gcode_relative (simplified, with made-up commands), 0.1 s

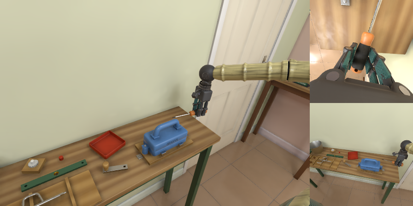R 694 -549 939, -1 0 -100, 96 -27 -1, 34. Base. Camera 191 196 1514, 65 -54 -53, -60 -80 7

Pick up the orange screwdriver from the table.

G91 G1 X8.6 Y-4.9 Z-1.9 A0.0 B0.2 C3.3 S24.3
